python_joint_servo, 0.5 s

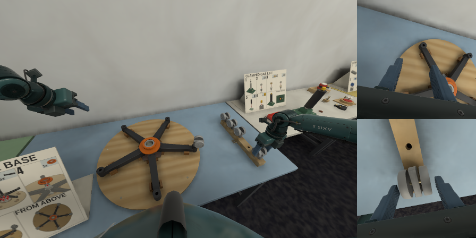R joints 91 66 -116 87 -87 65 6, 453 -428 78, -1 0 -100, 25 -97 -1, 64. L joints 96 79 -87 113 73 -67 51, 512 379 307, 61 0 -79, 19 -97 15, 48. Torso joints 424. Base. Camera 114 -3 581, 77 -3 -64, -4 -100 0
right.servo_j([1.593, 1.146, -2.033, 1.512, -1.523, 1.143, 0.102])
right.gripper.move(0.064)
left.servo_j([1.675, 1.380, -1.512, 1.967, 1.278, -1.170, 0.886])
left.gripper.move(0.048)
torso.move(0.424)
base.move(0.000, 0.000, 0.000)

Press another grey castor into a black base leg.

right.servo_j([1.532, 1.118, -2.038, 1.472, -1.528, 1.080, 0.096])
right.gripper.move(0.063)
